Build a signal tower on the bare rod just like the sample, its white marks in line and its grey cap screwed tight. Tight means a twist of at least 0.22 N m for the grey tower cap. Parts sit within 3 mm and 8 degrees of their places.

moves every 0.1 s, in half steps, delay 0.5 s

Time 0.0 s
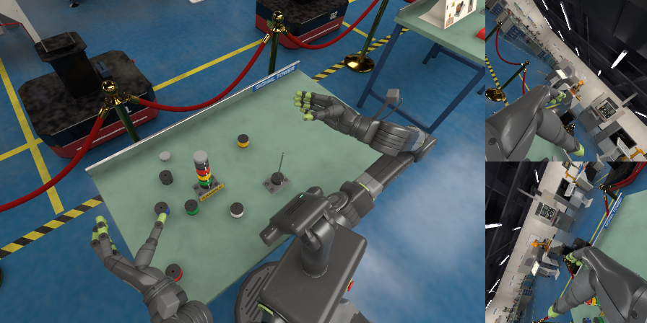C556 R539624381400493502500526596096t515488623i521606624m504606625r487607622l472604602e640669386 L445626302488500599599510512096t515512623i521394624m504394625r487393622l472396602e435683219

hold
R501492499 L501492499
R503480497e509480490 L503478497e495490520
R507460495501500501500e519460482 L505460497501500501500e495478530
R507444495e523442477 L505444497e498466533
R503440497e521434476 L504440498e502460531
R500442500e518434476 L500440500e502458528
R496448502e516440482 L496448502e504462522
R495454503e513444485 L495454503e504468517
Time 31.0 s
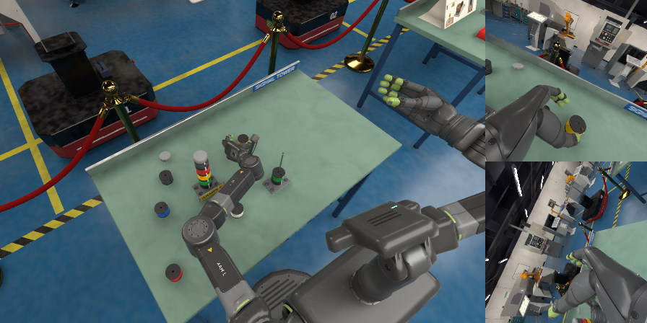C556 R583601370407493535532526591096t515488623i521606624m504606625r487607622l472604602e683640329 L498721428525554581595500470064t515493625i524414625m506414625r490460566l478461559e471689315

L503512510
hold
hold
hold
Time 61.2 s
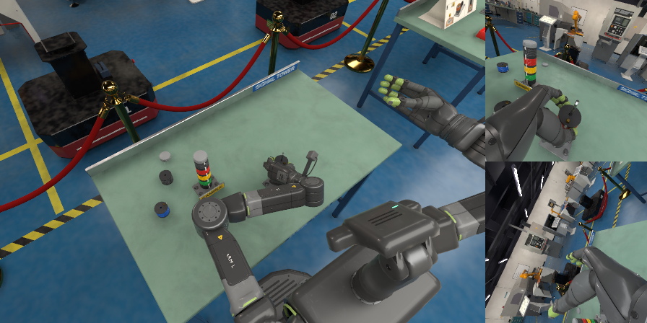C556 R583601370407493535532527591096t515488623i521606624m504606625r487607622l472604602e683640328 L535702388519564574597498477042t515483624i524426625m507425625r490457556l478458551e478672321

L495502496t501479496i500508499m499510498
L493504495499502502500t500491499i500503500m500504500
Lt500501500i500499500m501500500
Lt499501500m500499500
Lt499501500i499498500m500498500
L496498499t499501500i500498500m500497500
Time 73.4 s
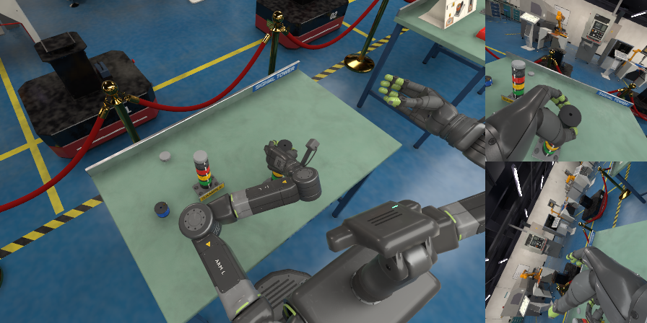C556 R583600370407493535532527591096t515488623i521606624m504606625r487607622l472604602e683640329 L535679387533557576592498462042t516482624i523425625m506425625r490457556l478458551e472672318

L497508501
L496508500
L496508499
L498508499t501474494
L498508499
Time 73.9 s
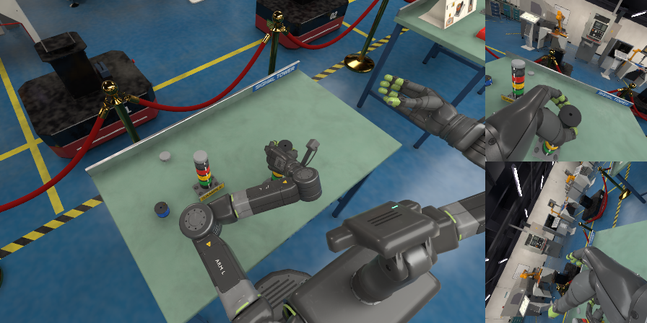C556 R583601370407493535532527591096t515488623i521606624m504606625r487607622l472604602e683640329 L535679387533557576592498462042t516482624i523425625m506425625r490457556l478458551e472672318

hold
hold
hold
L498512499
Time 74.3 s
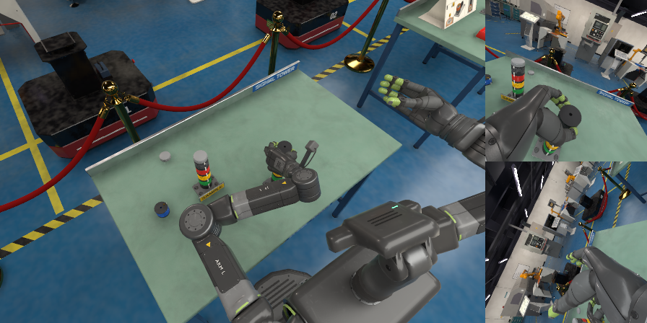C556 R583601370407493535532527591096t515488623i521606624m504606625r487607622l472604602e683640329 L535681388533557576592498462042t516482624i523425625m506425625r490457556l478458551e472673317

L498526499500498500500
L499538497
L499536497e500516500
L498530499e498512499
L498518499t501475494i500512497m500511497e500506500
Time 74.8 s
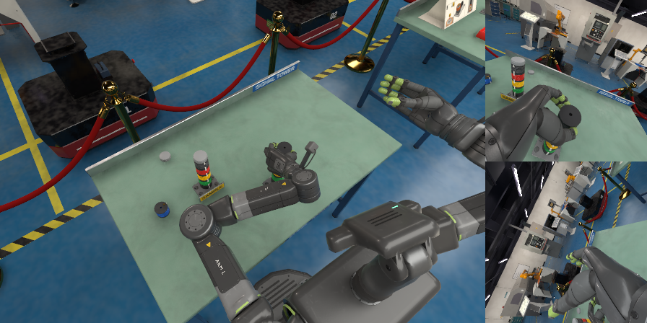C556 R583601370407493535532527591096t515488623i521606624m504606625r487607622l472604602e683640329 L535682388533557576592498462042t515482624i523425625m506425625r490457556l478458551e472674317

L499508497
L499502497
hold
hold
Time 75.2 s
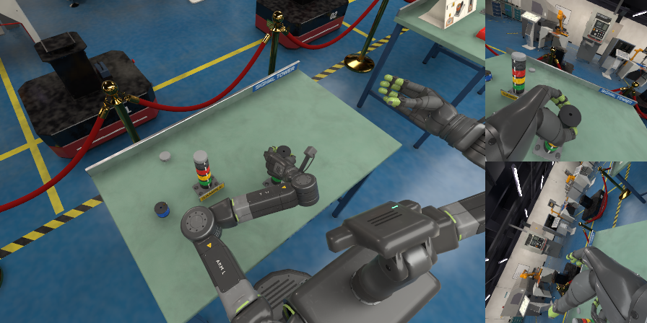C556 R583601370407493535532527591096t515488623i521606624m504606625r487607622l472604602e683640329 L535688388532557576593498463042t515482624i523425626m506425625r490457556l478458551e472678317

Lt500480496i499510499m499509498
Lt500493499i500503500m500503500
Lt500501500i500499500m500499500
Lt500501500m500499500
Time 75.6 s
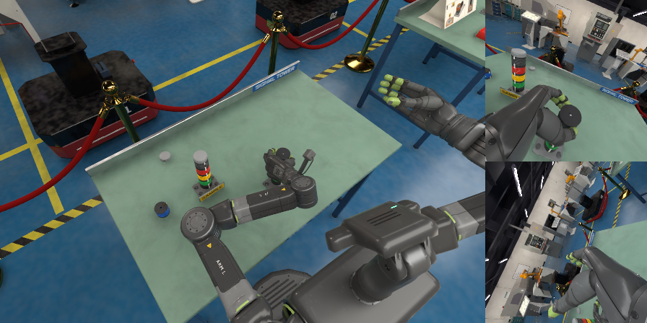C556 R583601370407493535532527591096t515488623i521606624m504606625r487607622l472604602e683640329 L535691388532557576593498463042t515482624i524425625m507424625r490457556l478458551e471679317

Lt500502500i500499500m500499500
Lt500502500i500498500m500498500
L496498500500506500500t500506500i500495500m500494500r500501501l500501501
L496498500500514500500t500507500i500492500m500493500r500502504l500500503
L494498500500522500500l500501504
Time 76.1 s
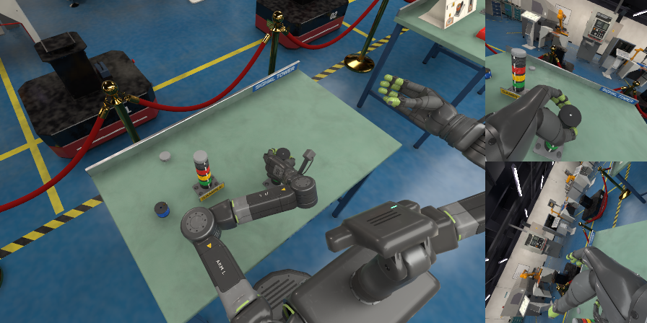C556 R583601370407493535532527591096t515488623i521606624m504606625r487607622l472604602e683640329 L535691388532557576593498462045t515483624i524423626m507423625r490457556l478458551e471679317

L494498500501528498500i499498500r500501507l501502506
L492500503501534498500
L492500503500538500500r500500504l500500502e452500459
L492498503500542500500r500500502l500500502
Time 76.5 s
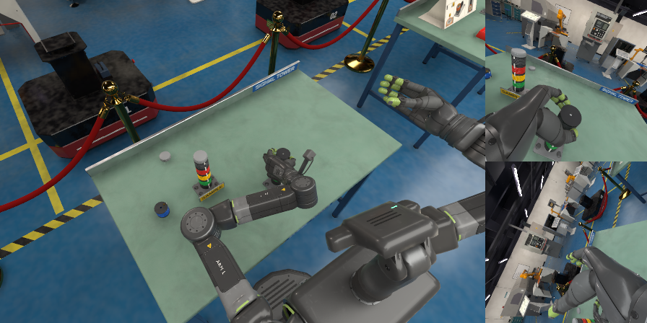C556 R583601370407493535532527591096t515488623i521606624m504606625r487607622l472604602e683640329 L535691388533557575592498462051t515486624i524420626m507420625r490458556l478458551e471679317

L492496503500542500500
L491500505500544500500
L493500506500544500500l500501501e466494462
L493498506501544498500e469486466
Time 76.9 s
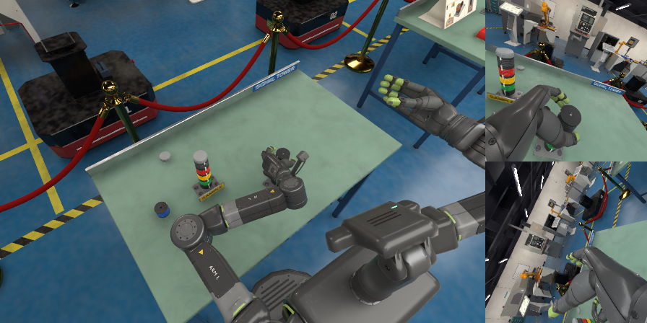C556 R583601370407493535532526591096t515488623i521606624m504606625r487607622l472604602e683640329 L535691388545557569584498446062t515492624i524415626m507415625r490460564l479460558e464680312

L494498504501542498500
L494498504500542500500
L496500505500542500500
L495498507500542500500
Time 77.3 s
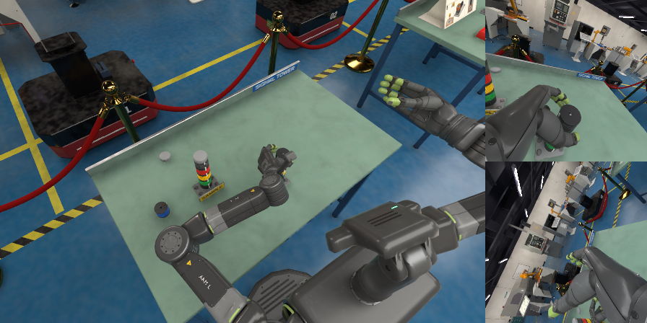C556 R583601370407493535532526591096t515488623i521606624m504606625r487607622l472604602e683640329 L535691388562557553566498425062t515492624i523415626m507415625r490460566l478460559e456680303

L495498507500542500500
L495496507500542500500
L497498507500542500500
L498498506501544498500
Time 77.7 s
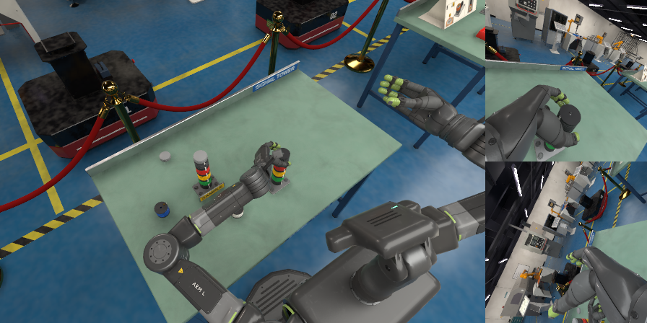C556 R583601370407493535532527591096t515488623i521606624m504606625r487607622l472604602e683641329 L535691388575557534542498409062t515492624i523415626m507415625r490460566l478461560e451677298

L498498506501544498500
L500498504500544500500
L501498503500542500500
L501498503502538501500
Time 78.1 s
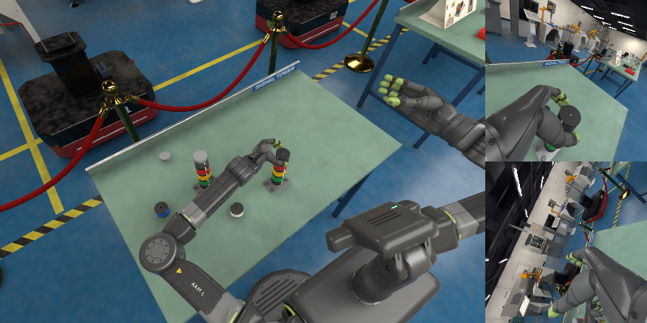C556 R583601370407493535532527591096t515488623i521606624m504606625r487607622l472604602e683641329 L534691389581557512516497401062t515492624i523415626m507415625r490460566l478461560e450673298

L501500503503532499500
L501498503501524498500
L500498500500516500500
L498498499500510500500
